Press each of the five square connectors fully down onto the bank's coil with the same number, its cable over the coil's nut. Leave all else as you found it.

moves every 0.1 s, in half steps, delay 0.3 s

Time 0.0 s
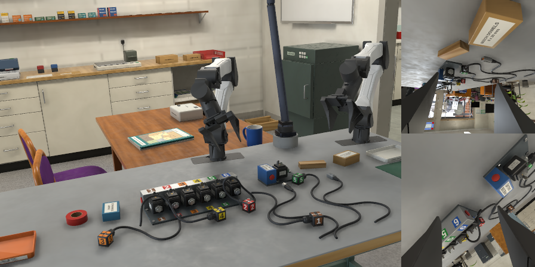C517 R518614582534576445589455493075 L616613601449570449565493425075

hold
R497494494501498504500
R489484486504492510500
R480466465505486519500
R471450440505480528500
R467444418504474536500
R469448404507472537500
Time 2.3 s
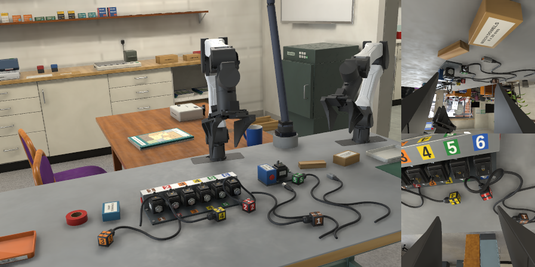C517 R511600535504592461594509532075 L616613601449570449565493425075

R496526444517566479495
R493536428520582476500
R492546422524590473496
R486558421524592475500
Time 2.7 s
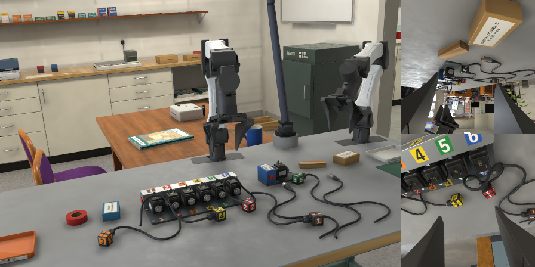C517 R511602530503594465599502514064 L616613601449570449565493425075

R483568424524592477496
R480570432523586482500
R480572443522580484500
R480566455518566487500
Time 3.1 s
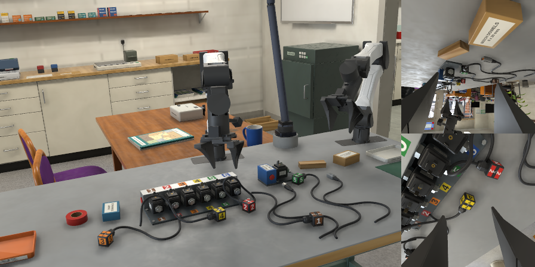C517 R509611515501597476589488457056 L616613601449570449565493425075

R482558467517552491500
R486544476513540494500
R489534486509528494497
R493522495
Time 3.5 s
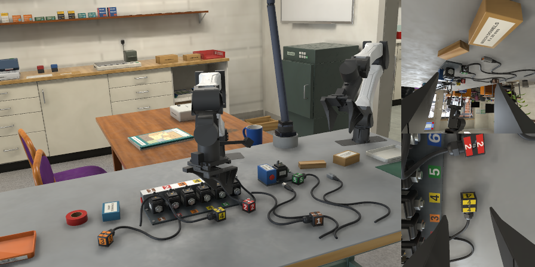C517 R505622504501599486558488419056 L616613601449570449565493425075

R496512499504508497500
hold
R498510500
hold
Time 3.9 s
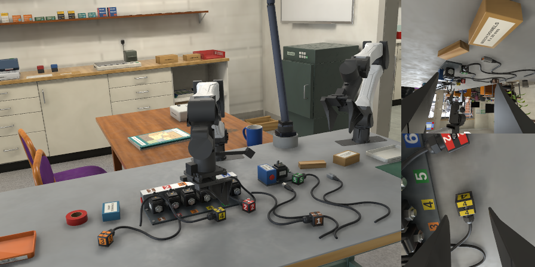C517 R504627502502599489545490411053 L616613601449570449565493425075

hold
R496516501506502497500
R494522501508502499497
R492534499512502498500
R490542502512502498497
R492542501
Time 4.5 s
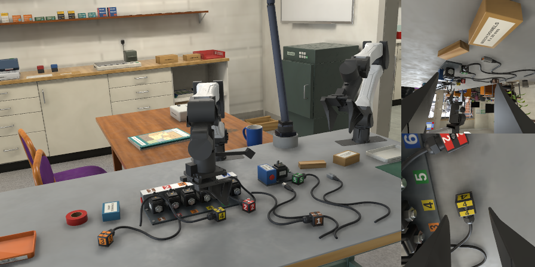C517 R504628502502600491544491411053 L616613601449570449565493425075

R494530501
R496524501500500498500
R496524503
R498510502
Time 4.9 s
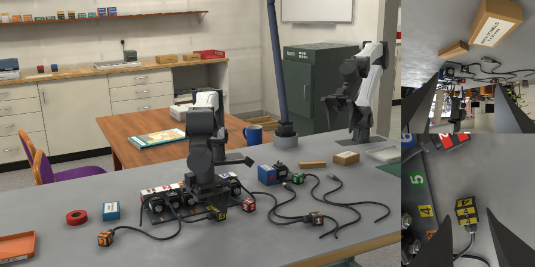C517 R503633501502600495544495410048 L616613601449570449565493425075

R498494498
hold
R497488496496502499460
R497486496496502499460
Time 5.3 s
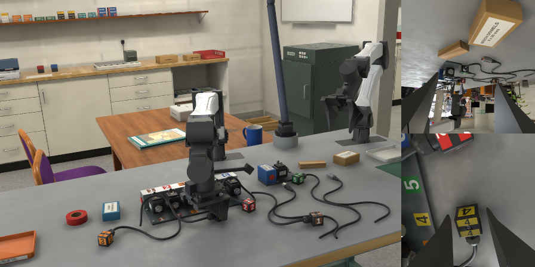C517 R503638502503600497544496410048 L616613601449570449565493425075

R497486496496500501461
hold
hold
hold
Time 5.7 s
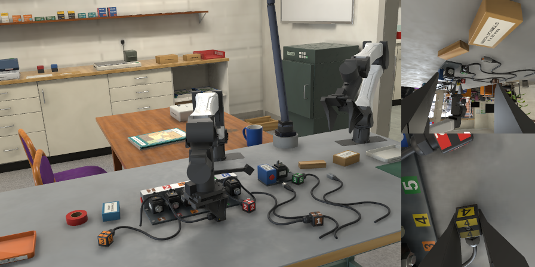C517 R503639502503600497543496410027 L616613601449570449565493425075

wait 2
R495468497494500499500
R495446497492500499500
R497412496486500500500
R499382494478498500500
R498370500474492501500
R500378510476480502500
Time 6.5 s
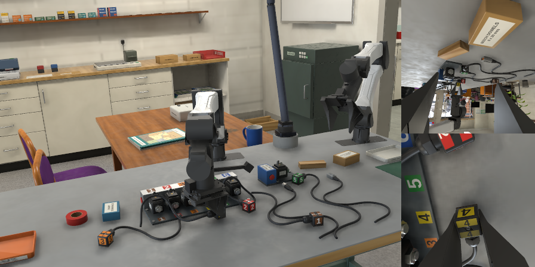C517 R503635502503600497544496410027 L616613601449570449565493425075

R501410526485464507500
R499444541494450509500
R494470548498438513500
R491482552502428514500
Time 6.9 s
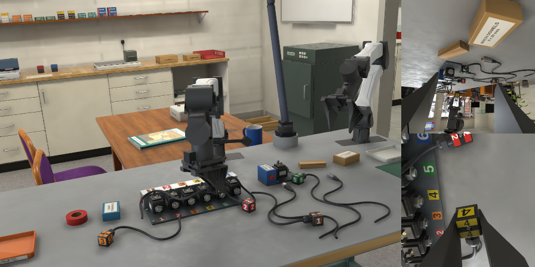C517 R504616504502599485555486417027 L616613601449570449565493425075

R488488547502424512500
R485490541502424512500
R485490539502424510500
R486488535500424510500
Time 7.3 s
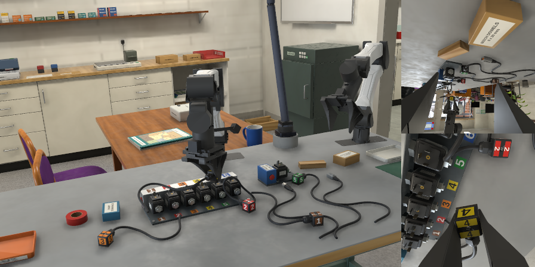C517 R502613512502599488582491443027 L616613601449570449565493425075

R482488534499424508500
R481490532501428508500
R479498528503438508500
R478506526503450506500
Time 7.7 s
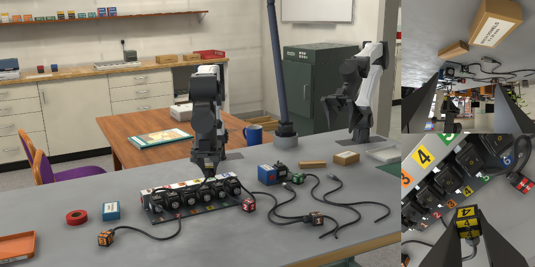C517 R499614520502600492599497489027 L616613601449570449565493425075

R482514523503468504500
R485518521502482502500
R488514514
R489506508498498500500
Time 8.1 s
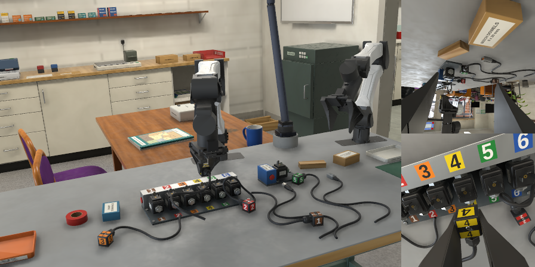C517 R494616526501600497597499526027 L616613601449570449565493425075

R492498503
hold
hold
hold
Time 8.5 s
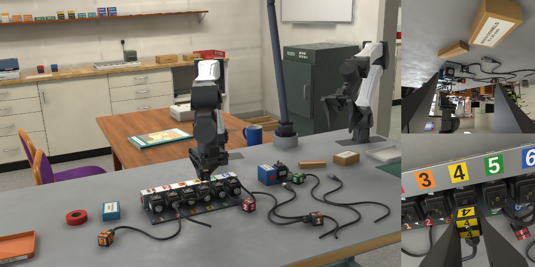C517 R494620528502600500595498530027 L616613601449570449565493425075

R492494499
R492498499494500503500
R492502499
R492504499
R494506499
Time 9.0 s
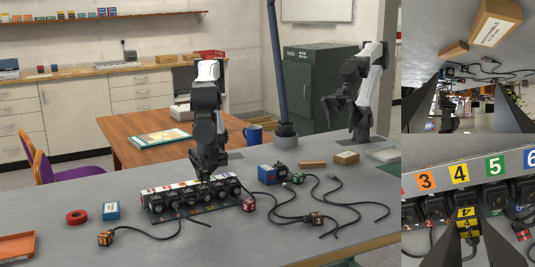C517 R493621528502600500595499530027 L616613601449570449565493425075

R494506499
R496508499
R498512498498500500500
R498510498
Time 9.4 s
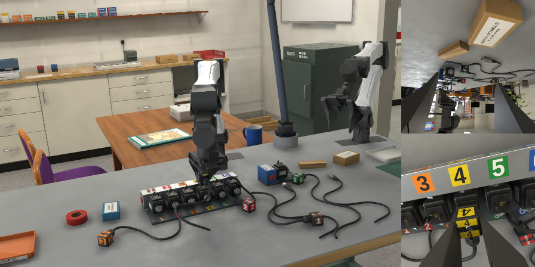C517 R493624528501600500595500530027 L616613601449570449565493425075

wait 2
R502534500504500497500
R508562501507500495500
R509588505513500492500
R512614508517500491500
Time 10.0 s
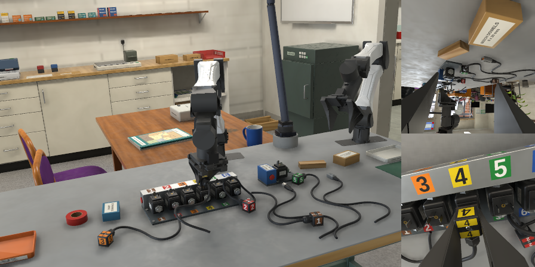C517 R493625528501600500595499531027 L616613601449570449565493425075

R519632513520500488500
R515638516
R514600510515500491500
R511558502507500495500
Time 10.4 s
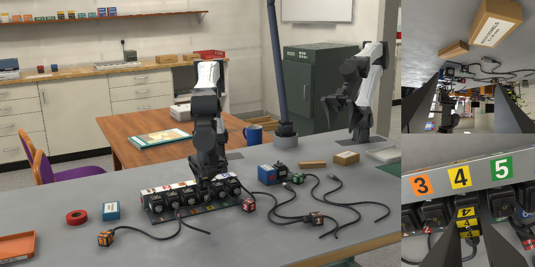C517 R493628528501600500595499531027 L616613601449570449565493425075

R503524504504500497500
R500494502498500500500
R502480502494500501500
R498476500494500501500
R500486500496500501500
R502496500498500498500
R500498500
hold
hold
R500498500498500500517
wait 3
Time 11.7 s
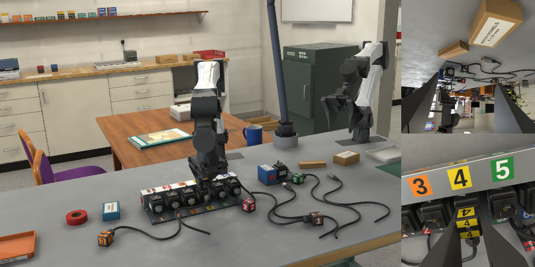C517 R493627528501600499595500531027 L616613601449570449565493425075

R500490502500500500500
R500478500502500500500
R497454494500502498500
R493430481492506499500
R484432464484510499500
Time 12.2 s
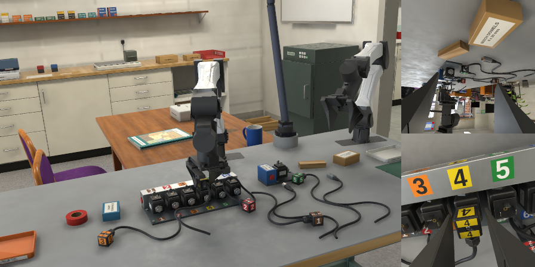C517 R493627529501600500595500531044 L616613601449570449565493425075

R470448444475516498500
R452476423469522497503
R435500406467528496500
R419516396464532494504
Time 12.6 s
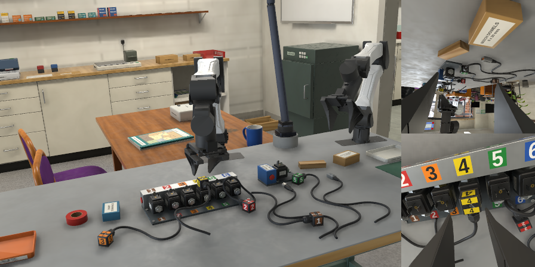C517 R491614524500600492596502527044 L616613601449570449565493425075

R404522393464532494500
R393524399462532494506
R386522404462532494500
R380522416462532494500
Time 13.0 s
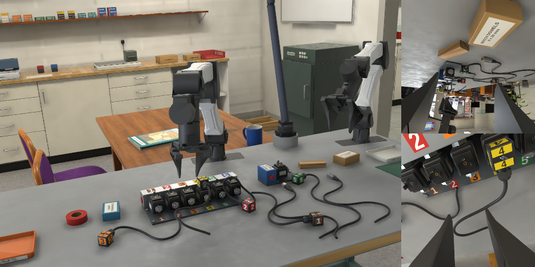C517 R481613509499596473599504512044 L616613601449570449565493425075

R373524423463530496500
R371522437465528498503
R371518447467526498500
R386522461471522497500
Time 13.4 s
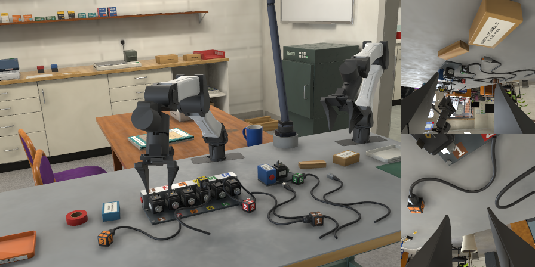C517 R460616492494587450600502491050 L616613601449570449565493425075

R407542478479518498500
R437546491487514496500
R460520491488508500500
R481502495492504499500
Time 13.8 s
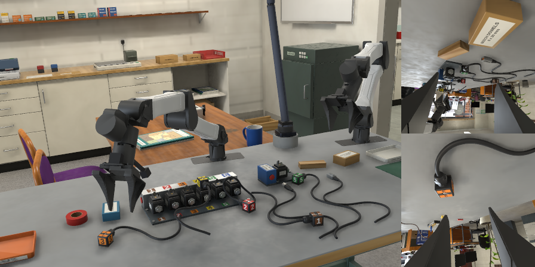C517 R437617481484573434597499475053 L616613601449570449565493425075

R492496499494502501500
R496492501
R496488503
hold
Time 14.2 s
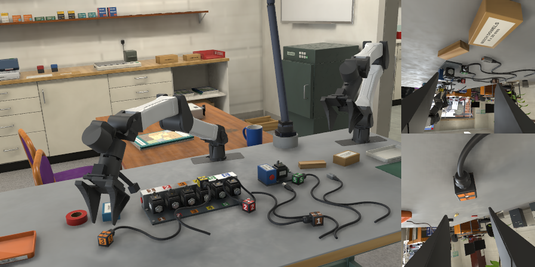C517 R429624480480569430595497470053 L616613601449570449565493425075

hold
hold
R503502491498502500500
R508530486500504500495
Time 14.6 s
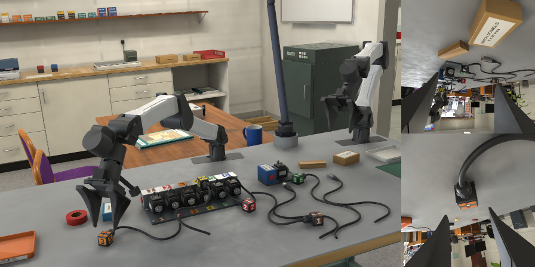C517 R429627480481570431595497470053 L616613601449570449565493425075

R499536480498504500500
R497540474496504501500
R502544477
R505544485502500500500
R506532491
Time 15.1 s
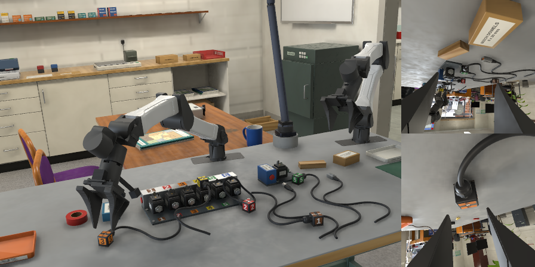C517 R429627478479568430595497468048 L616613601449570450565493425075

R503516493500500500497
R503516495500500500497
R504518497502500500460
R504518499504500499460
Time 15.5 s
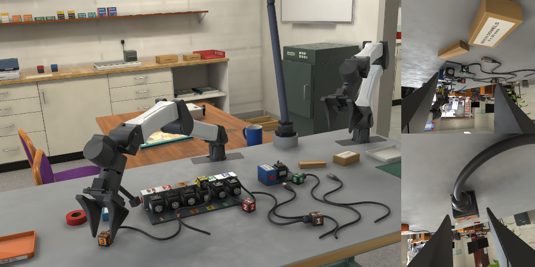C517 R428632476478568430595497468048 L616613601449570449565493425075

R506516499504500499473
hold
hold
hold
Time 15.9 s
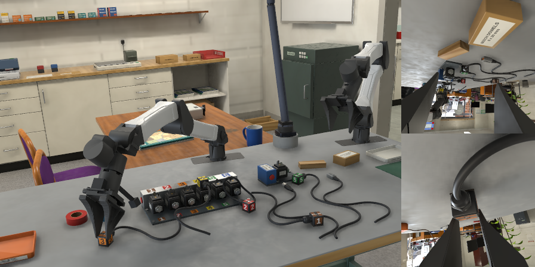C517 R428632475478567429595497468027 L616613601449570449565493425075

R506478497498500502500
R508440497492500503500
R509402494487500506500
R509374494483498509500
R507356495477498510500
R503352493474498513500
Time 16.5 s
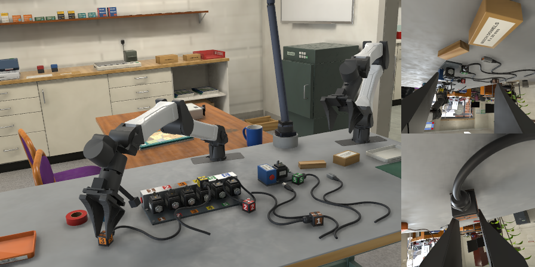C517 R428630475478566429595497468027 L616613601449570449565493425075

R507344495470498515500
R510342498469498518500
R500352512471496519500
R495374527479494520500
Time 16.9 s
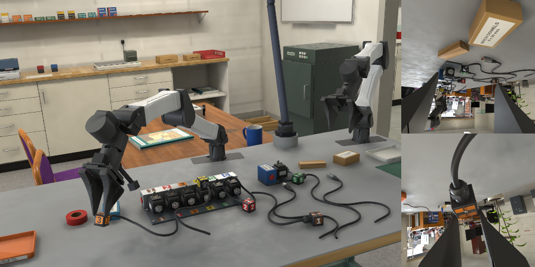C517 R429609475475557422595499469027 L616613601449570449565493425075

R505416550495484519500
R513458573513476518500
R521496598527468518500
R528520615535460516500
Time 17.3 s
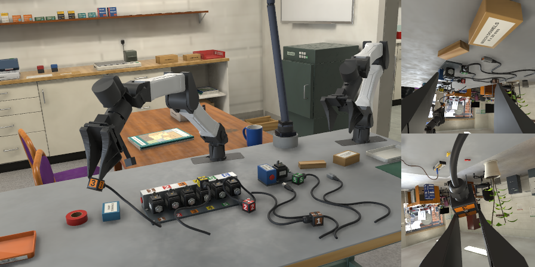C517 R429589477471544415595504470027 L616613601449570449565493425075

R540532625537454512500
R551536627534450506500
R563530627529448501500
R569528628524448498500
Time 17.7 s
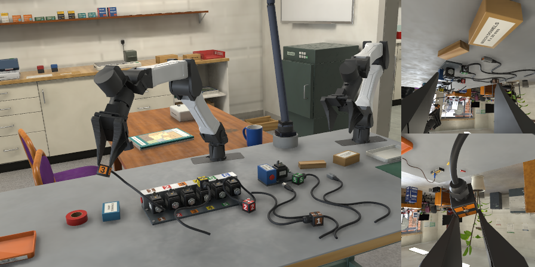C517 R433590492483556419598517491027 L616613601449570450565493425075

R579526628519446493500
R587528627514448489500
R594522622507450484500
R598518617503454483500
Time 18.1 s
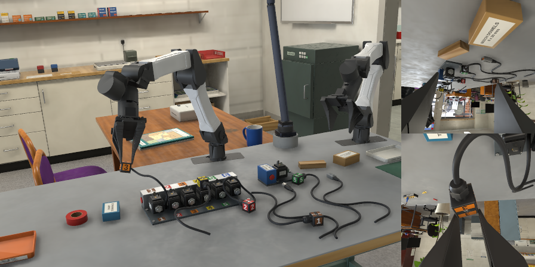C517 R443598516506572431595517527027 L616613601449570449565493425075

R593518601499460480500
R586524584495466481500
R565542560493474485500
R541562537492484491500
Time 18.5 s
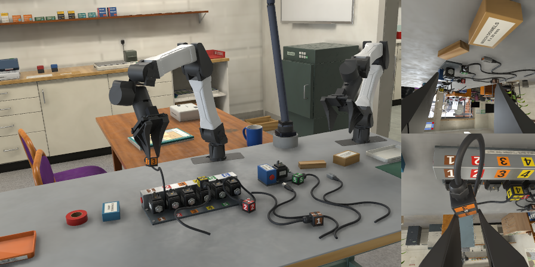C517 R459604538533576443582507557027 L616613601449570449565493425075

R524588522497492492500
R517604513501498492500
R512592508
R508576509503500493500
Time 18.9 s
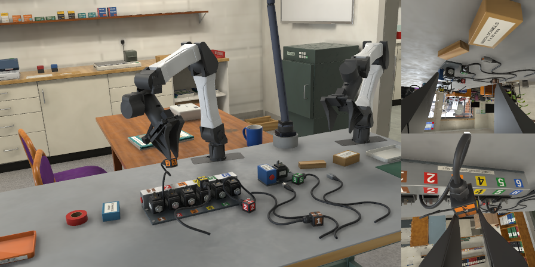C517 R470612549548571448571503571027 L616613601449570449565493425075

R510562510
R515556514
R517546517
R516542524
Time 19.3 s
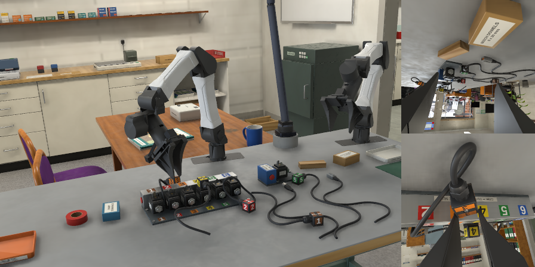C517 R471627550549569447569506572027 L616613601449570449565493425075

hold
hold
hold
R508512513520508499500
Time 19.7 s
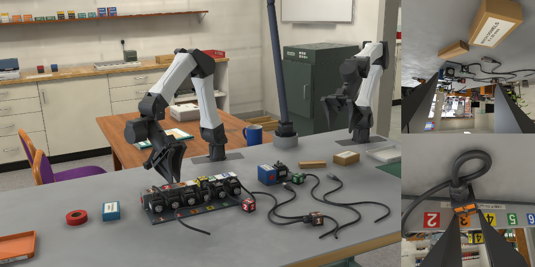C517 R470630547548568444569510572027 L616613601449570449565493425075

R493486493524518508500
R478472488533538515500
R465464484535556516500
R452466494527572514500
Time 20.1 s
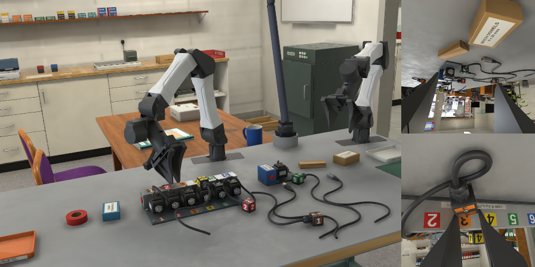C517 R470630547548568444570510571027 L616613601449570449565493425075

R444468506517584507500
R448470515509590503500
R453474522504592499500
R457482530502592498500
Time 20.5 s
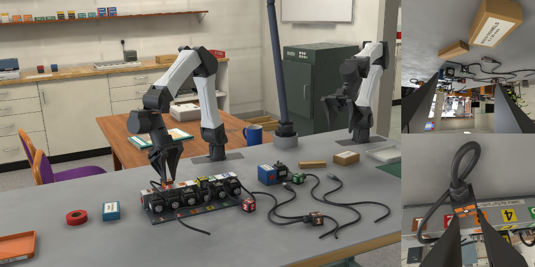C517 R465627546526582449589500546027 L616613601449570449565493425075

R459488532502592498500
R463490533498592498500
R467490532496594499500
R480496536497592496500
